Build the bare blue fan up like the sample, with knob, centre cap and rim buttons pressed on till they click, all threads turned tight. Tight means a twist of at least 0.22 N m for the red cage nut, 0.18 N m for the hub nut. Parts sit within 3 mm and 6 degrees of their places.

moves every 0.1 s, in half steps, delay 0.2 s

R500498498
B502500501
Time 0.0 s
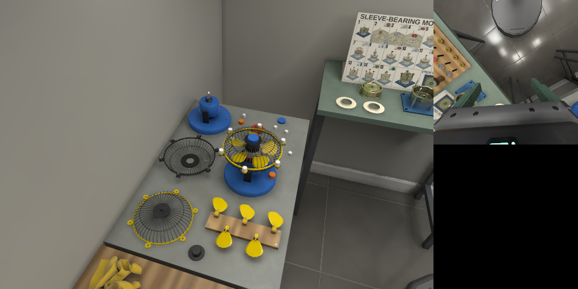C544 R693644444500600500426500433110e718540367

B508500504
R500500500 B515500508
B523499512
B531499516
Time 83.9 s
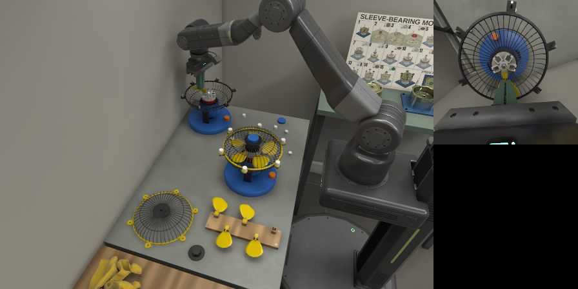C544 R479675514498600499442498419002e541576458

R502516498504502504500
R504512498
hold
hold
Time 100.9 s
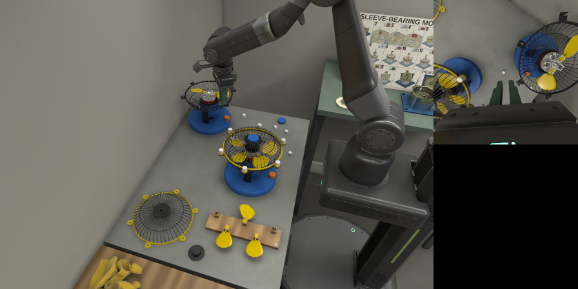C544 R502667475501600501472500596013e561551435

R518486391498472500500
R518486391498472500500
R518486391498474500500
R518486391498474500500
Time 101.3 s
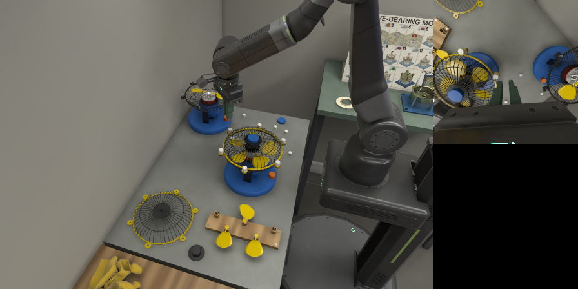C544 R506663449501600501451500587013e571544421

R518488391500474500500
R520488391500472500500
R518490393498472500500
R518492393498474500500
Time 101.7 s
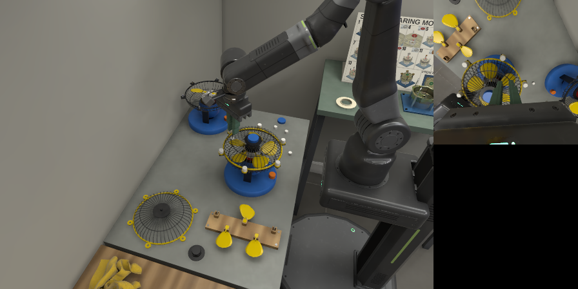C544 R510661425500600501435499576013e578541412

R518498393498474500500
R518508393498472500500
R515530400498472500500
R514552410498472500500
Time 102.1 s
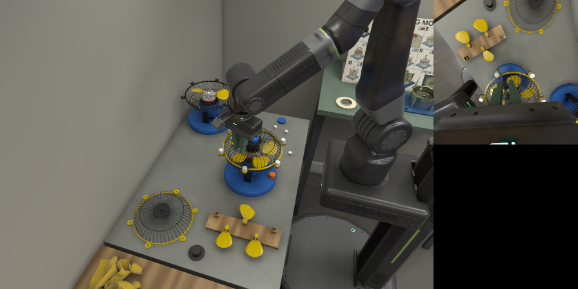C544 R513661403500600501421499561013e582540405

R513572420498472500500
R512582428498472500500
R512590440498474500500
R511594457498476500500
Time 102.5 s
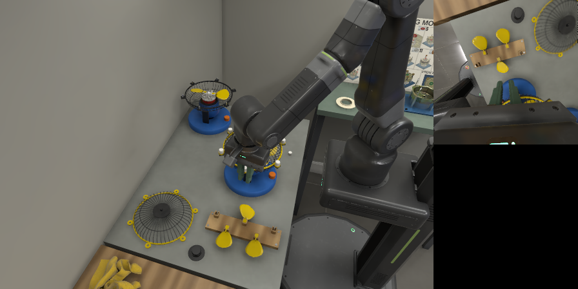C544 R516675385500600501410500543013e575545395

R509594487500484500500
R508590515500492500500
R506570521
R504546514
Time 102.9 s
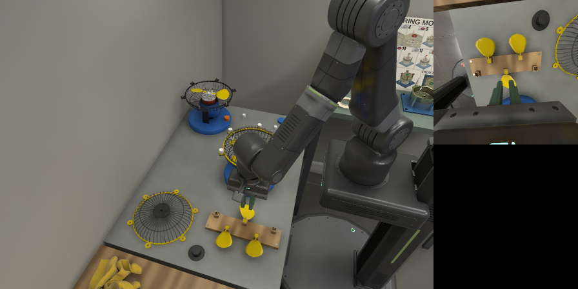C544 R518695381500600501405500532013e561554385

R503522506
hold
hold
hold
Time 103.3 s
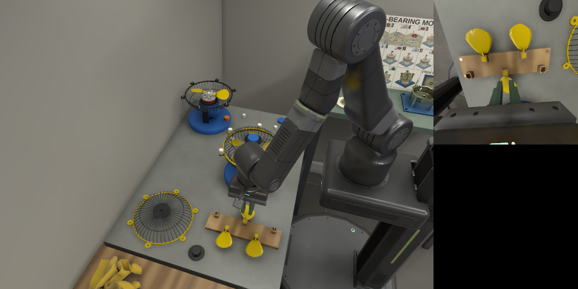C544 R518701382500600500405500532013e556558384

hold
hold
R502500504
hold
hold
R500498502
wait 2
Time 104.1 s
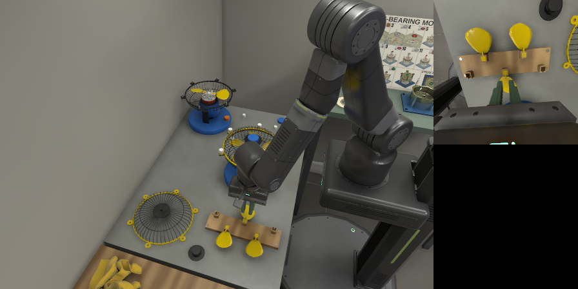C544 R518701383500600500405500532013e555558384

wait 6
R502516502
R502532502498500500500
R502532502
R502520500
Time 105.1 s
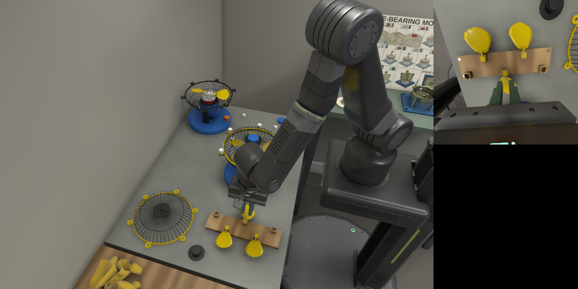C544 R518705383500600500405500532013e553560382

hold
hold
hold
R500500502
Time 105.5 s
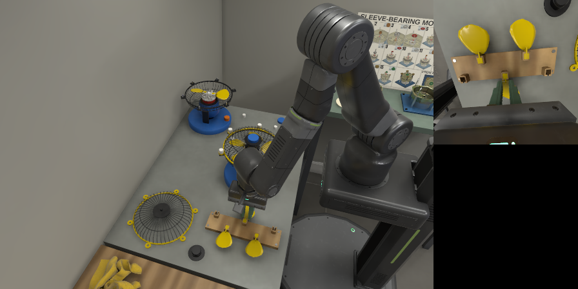C544 R518707383500600500405500532013e551562381

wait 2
R502500502500498500487
hold
R500500502500500500500
hold
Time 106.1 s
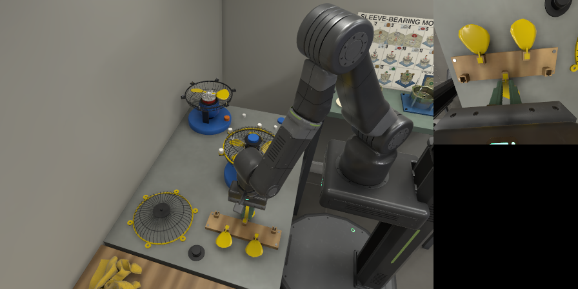C544 R518707383500600500405500531013e551562381

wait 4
R502498502
R500496502
R500488502
R500482502
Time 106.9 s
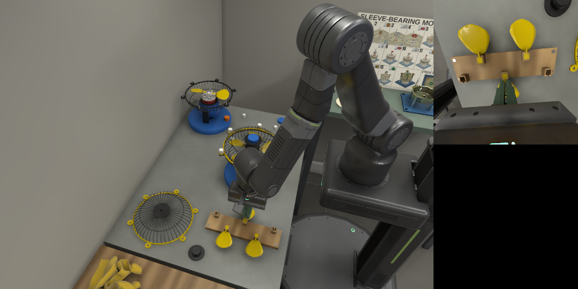C544 R518707383500600500405500531002e551562382

R500478502
R502476502
R502472500
R502462500
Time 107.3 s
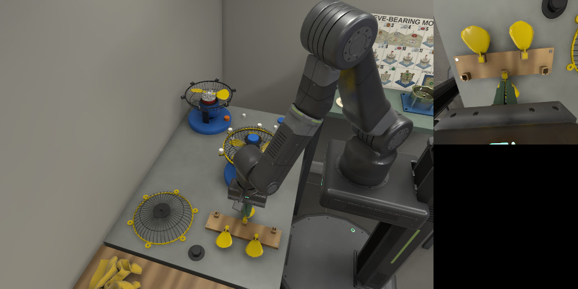C544 R518704383500600500405500531002e554559383

R502438502
R502412502
R502396502
R502392502
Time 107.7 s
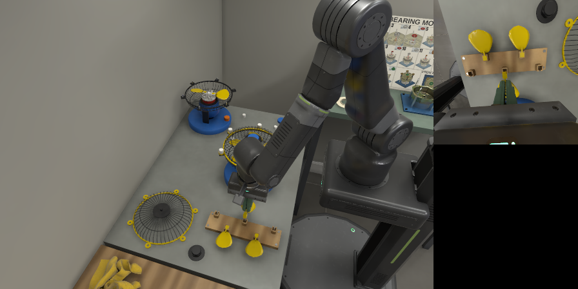C544 R518696383500600500405500531002e560554386

R499390508
R498394520
R493410545
R488430570
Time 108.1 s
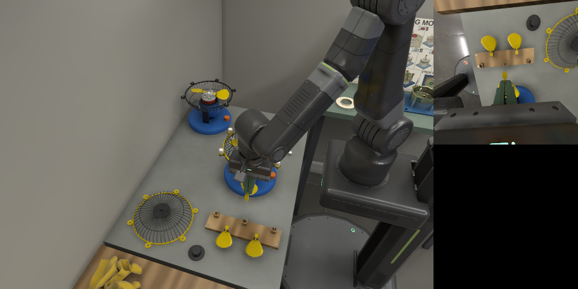C544 R518673383500600500405500531002e577544396

R480456591
R479480603
R478496607
R478502609
